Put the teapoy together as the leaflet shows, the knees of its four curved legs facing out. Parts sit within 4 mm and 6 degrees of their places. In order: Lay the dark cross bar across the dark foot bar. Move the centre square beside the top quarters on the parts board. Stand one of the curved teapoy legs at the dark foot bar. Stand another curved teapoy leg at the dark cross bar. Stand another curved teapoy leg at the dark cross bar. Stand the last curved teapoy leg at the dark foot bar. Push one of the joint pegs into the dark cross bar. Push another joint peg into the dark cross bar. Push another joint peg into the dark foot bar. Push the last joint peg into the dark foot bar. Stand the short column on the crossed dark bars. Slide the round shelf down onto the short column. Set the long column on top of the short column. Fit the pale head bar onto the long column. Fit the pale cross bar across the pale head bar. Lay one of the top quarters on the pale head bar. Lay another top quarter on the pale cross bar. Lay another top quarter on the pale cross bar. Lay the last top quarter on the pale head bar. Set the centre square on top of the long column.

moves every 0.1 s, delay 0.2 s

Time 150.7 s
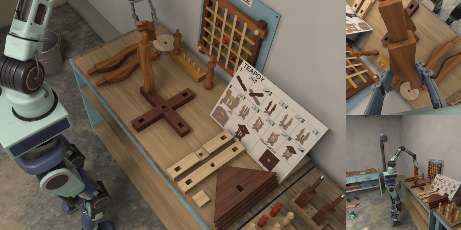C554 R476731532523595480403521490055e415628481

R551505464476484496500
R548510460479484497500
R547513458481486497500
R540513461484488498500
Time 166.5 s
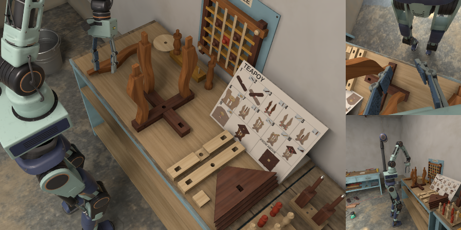C554 R438738479504589455405518526064e415610457

R500533539495464489500
R501533536494464489500
R501531534494465488500
R499530533493465488500
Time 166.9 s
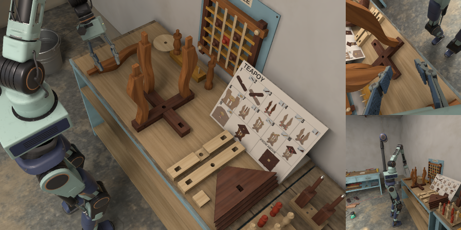C554 R437752498541582461410532472064e408622478

R498528532492465488500
R497528531491464488500
R495526530490465488500
R493524530489465488500
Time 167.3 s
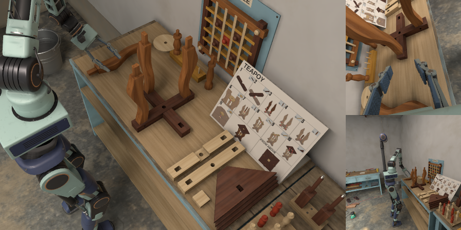C554 R436766513570569482443539427064e394637494

R492523530488464488500
R491522529488464489500
R490521529487464490500
R490519527487466491500
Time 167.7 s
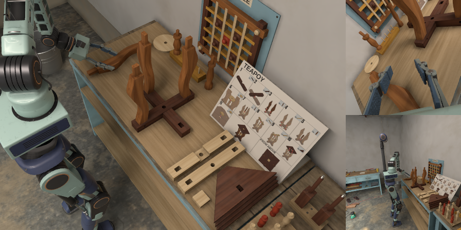C554 R432777526583555513496529405064e378653502

R490517524488470493500
R492514519490475494500
R496509513493483496500
R497505508496490498500
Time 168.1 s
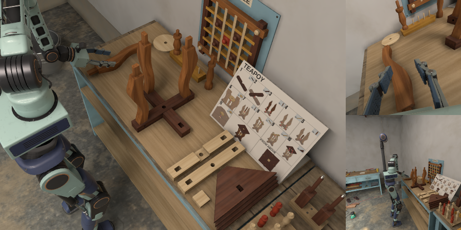C554 R426786538575550543546509411064e369664504

R500502503498495499500
hold
R501500500
hold
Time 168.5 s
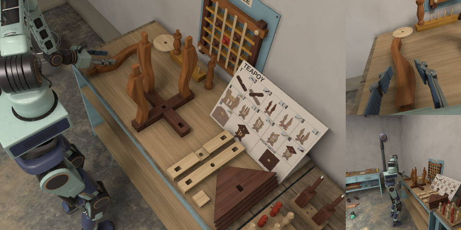C554 R424789542568551553561500421064e368667504

hold
R503504503
R506508505501500500500
R507513507
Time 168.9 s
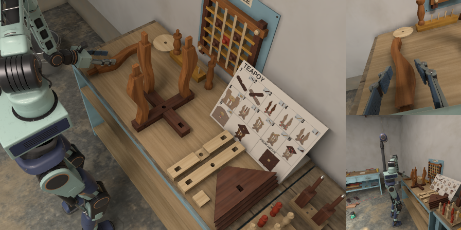C554 R425789543568551553561500421064e368667505

R506517507501500500500
R505518505
R504517502
R502514501
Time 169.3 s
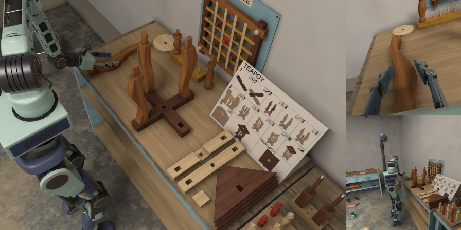C554 R427795546568550553561501421064e370673506

R501511501
R501506501
hold
R500500500
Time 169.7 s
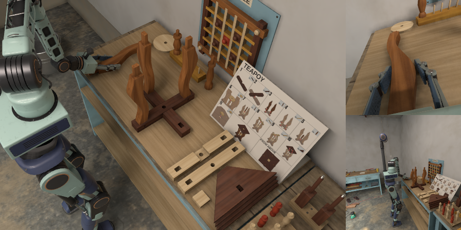C554 R428801546568550553561501421064e371680507

R500500500500500500460
R500500500500500500460
R500500500500500500460
R500500499500500500490
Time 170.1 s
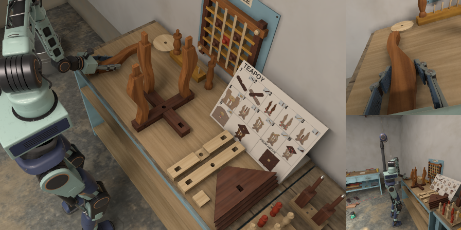C554 R428801546568550553561501421061e371680507

R500500500500500500490
R500500500500500500490
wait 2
R500496500
R500490500
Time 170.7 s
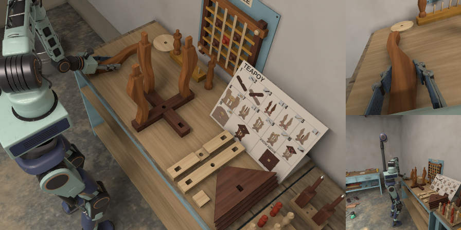C554 R429801546568550553561501421055e371680507

R500480500
R500473500500500500500
R502467498495497501500
R506462496489494502500
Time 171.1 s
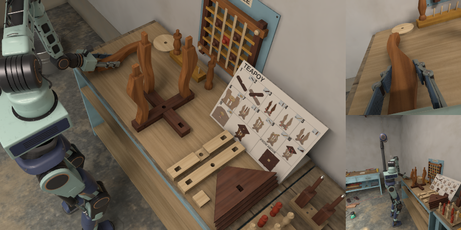C554 R428797546568550553561501421055e371675507

R510458492482490504500
R512455487476486506500
R513456483474485508500
R513455482474486508500e503441459
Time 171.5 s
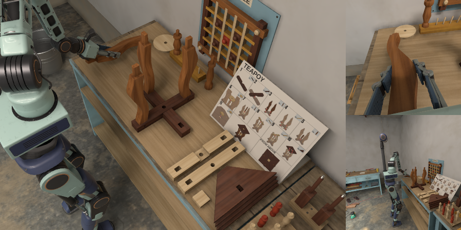C554 R431779543558566549571489431055e376652501

R510456481475488508500
R506456481477489508500
R504455480479491510500
R505453475480494511500
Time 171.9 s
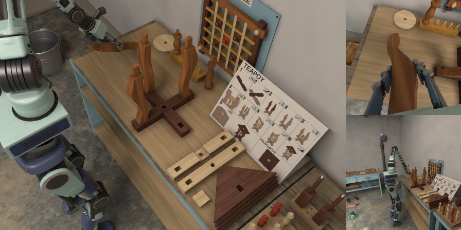C554 R436760534537588528586478454055e379626484

R506452468481498512500
R506452464483501514500e504491491
R507453461484504516500e509495496
R508455459486507516500e519495498
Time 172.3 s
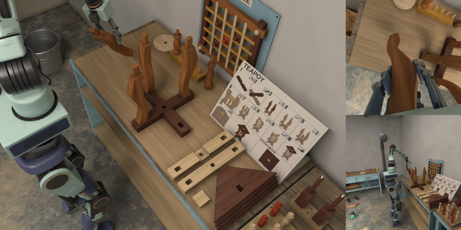C554 R438740521517599502593485467055e371620476

R515457457487511516500
R522461457488513514500
R532468458488515511500
R539475461488515508500
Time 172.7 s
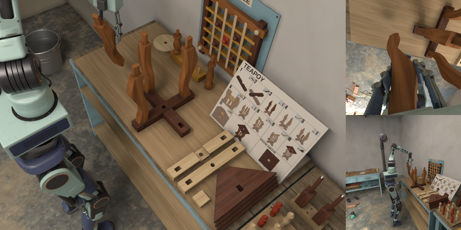C554 R442721502490598481590501457055e379617474

R547482464489515506500
R551489467489514503500
R554497470490512500500
R555503472491510499500
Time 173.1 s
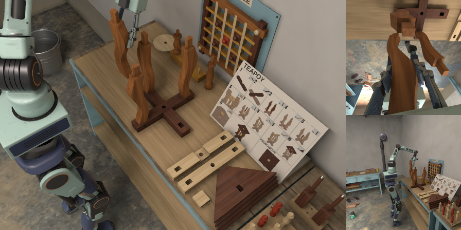C554 R460711485473591470578503438055e397621480

R555509472493509499500
R554515472495507499500e550533504
R552521472497506499500
R549525472499505499500
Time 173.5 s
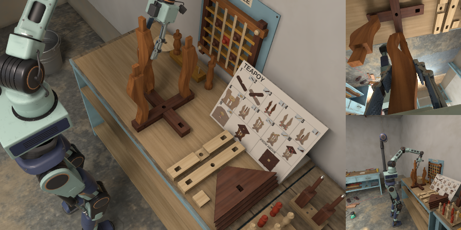C554 R484713473467587463567494426055e420634485

R547530471501503500500
R544533470502502502500
R537532473504501502500
R530528476504501502500
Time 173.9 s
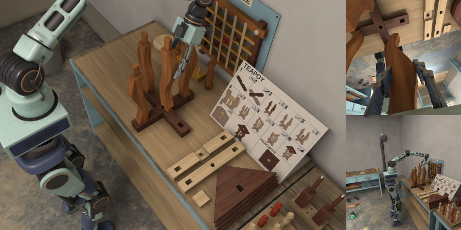C554 R505724459464586464562494422055e442648480

R520519484503500501500
R512512491502500500500
R505505497
R501501500
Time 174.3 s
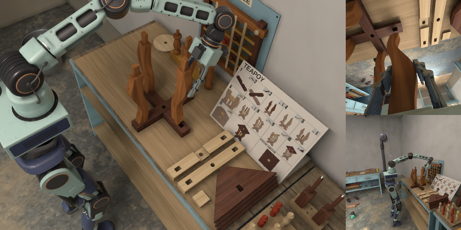C554 R517735450460586469561500421055e458660470

hold
hold
hold
hold
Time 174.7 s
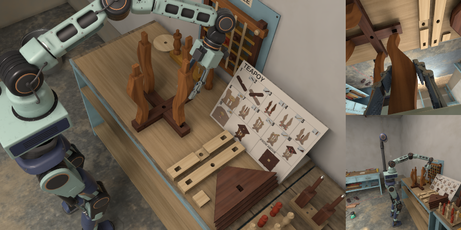C554 R517736450461587469561500421055e459661469

R500498501501500498500
R499498501502501496500
hold
R500499500500500499500
hold
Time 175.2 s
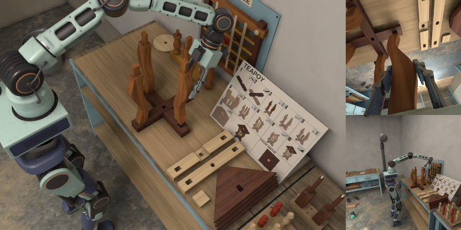C554 R517736450464589471560499420055e457659470

hold
hold
hold
R499501500
R499504499
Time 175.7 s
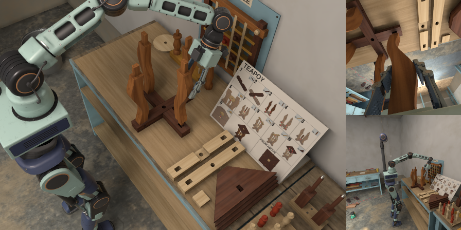C554 R517736450464589471561498420055e457658470

R499508499
R499510500501500500500
R499510500
R500511500
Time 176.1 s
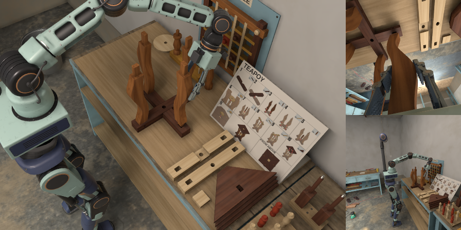C554 R517739449464589471561499420055e457659471

R500514501
R500515501
R500512500
R500508500
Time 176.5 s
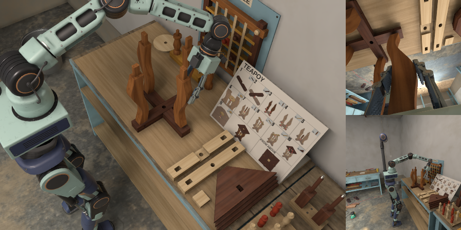C554 R517744450464589471561499420055e457661471

R500504500
hold
hold
R499502499500500500517
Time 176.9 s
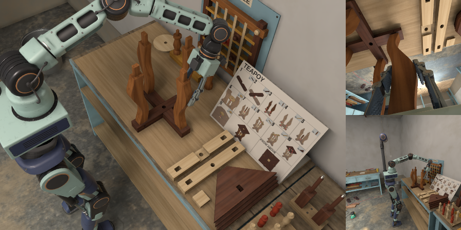C554 R517747450464589471561499420055e458663471

R499500499
hold
hold
hold
hold
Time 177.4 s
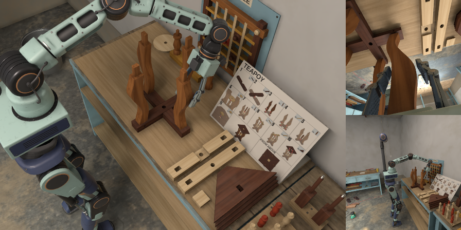C554 R517747450464589471561499420072e458663472

hold
hold
hold
hold
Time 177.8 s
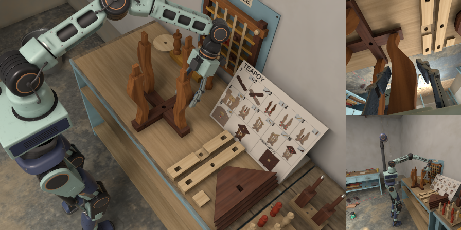C554 R517747450464589471561499420072e458663472

hold
hold
hold
hold
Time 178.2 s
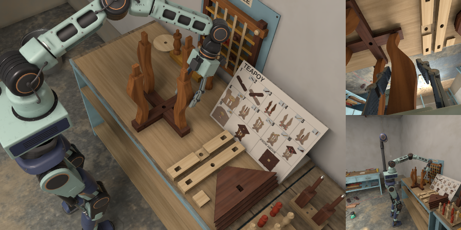C554 R517747450464589471561499420072e458663472

hold
hold
hold
R503497503
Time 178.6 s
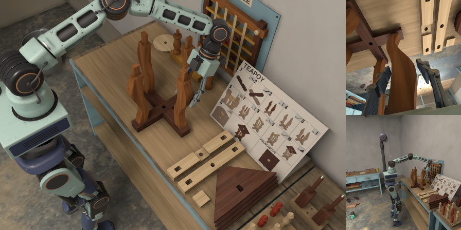C554 R517747450464589471561499420072e458663472

R507493506
R512488509
R517483514501501499460
R521477519502507496460
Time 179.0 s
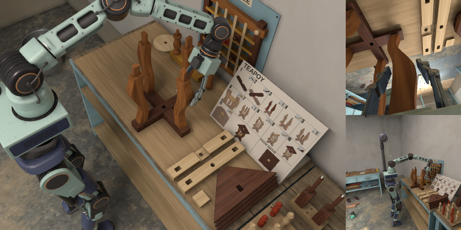C554 R518746450464589471561499421072e459663471

R522472523504515493460
R524466528507525488461
R525462533509533485500
R522461536512535484500
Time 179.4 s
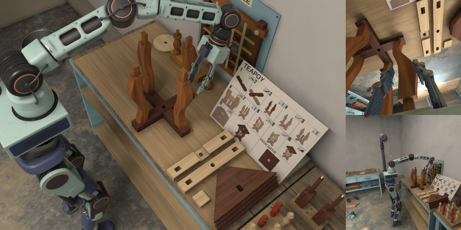C554 R526737457466591475555497416055e464665464

R520462539514534485500
R515463543516534486500
R510467545517534488500
R503472548519533490500
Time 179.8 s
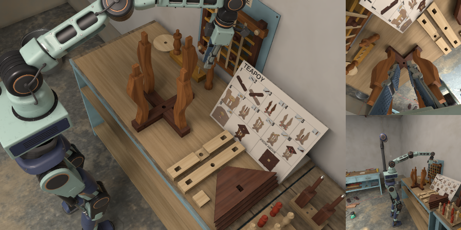C554 R537719474484599506504506400022e461653461

R498477550520533492500
R494486550521534494500
R491494549521534496500
R489505547521534499500
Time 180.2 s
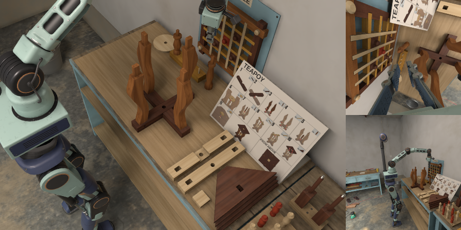C554 R539707494509593535459535416022e446637468

R488513545522535501500
R487522542522536503500
R487528538521536505500
R488534533520536506500e475510522
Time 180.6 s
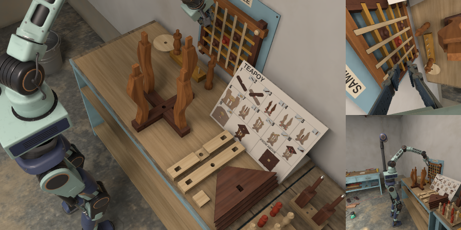C554 R535708515535578552427557463022e428628475

R489541531519537507500e477519527
R488547528519538509500e480527530
R489550524518538510500e483532530
R490554520516537511500
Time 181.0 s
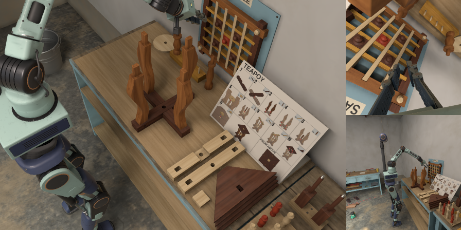C554 R530720529554567551417554517022e417631484

R488558518516537513500
R488562512514535515500
R487563507511533517500
R487561504508529518500
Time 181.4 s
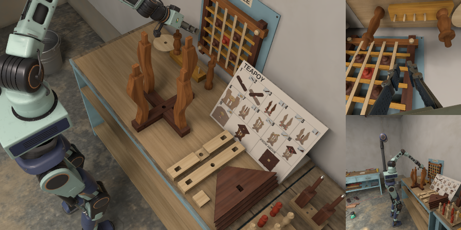C554 R525742539568566532437529572022e414645495

R488552502506524517500
R490539500504517513500
R494524500502510509500
R497510500
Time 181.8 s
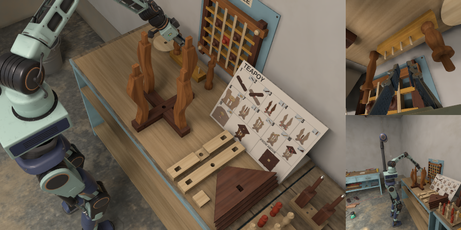C554 R519771543558580510478503597022e428658495

R500503500
hold
R500499500501500500500
R500500500
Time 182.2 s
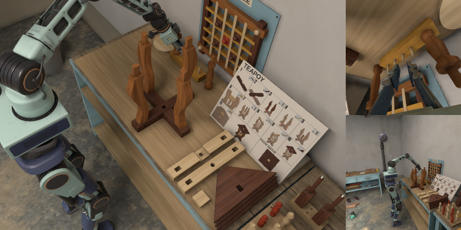C554 R518778543553585507487500599022e433662493

hold
R501501501
R503504501
R506509501
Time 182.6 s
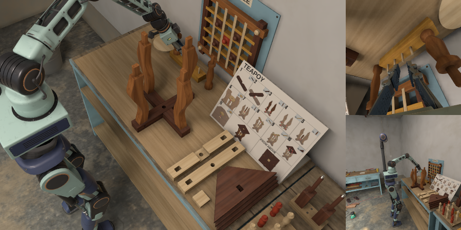C554 R518778543553585507487499599022e433662493

R509514501500499500500
R511516501
R509513501
R505508501
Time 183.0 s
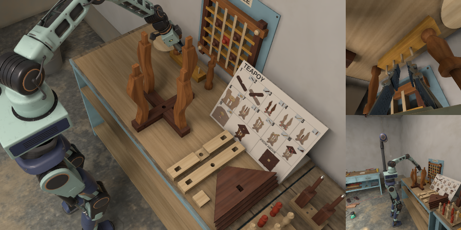C554 R520781543553585508486499599022e435666493

R502504500
R501501500
hold
R500500500500500500478
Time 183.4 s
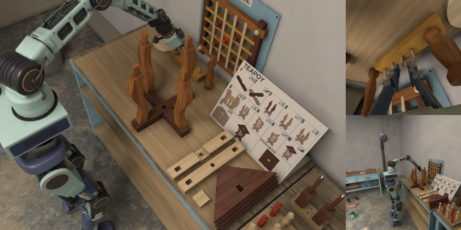C554 R523786544553585508486499599022e437670493

hold
hold
hold
hold
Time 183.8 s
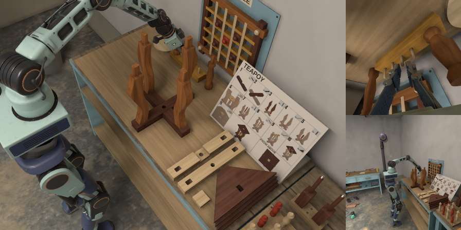C554 R523786544553585508486499599017e437670493

hold
hold
hold
R500495500
R500490500
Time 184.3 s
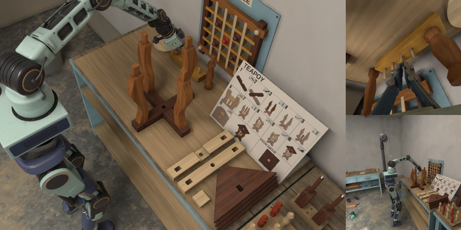C554 R523786544553585508486499599007e437670493

R500481500
R498476499
R490475498496497502500
R478478494490493504500
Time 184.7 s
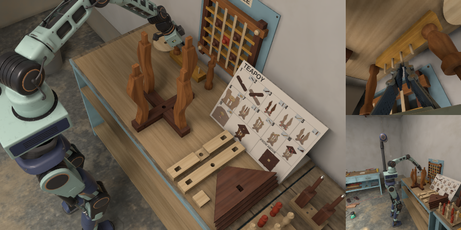C554 R523780544553585508486499599007e437667492

R462484490483488507500
R448491486477483511500
R440497483474481513500e495487497
R438501482473480513500e494495501
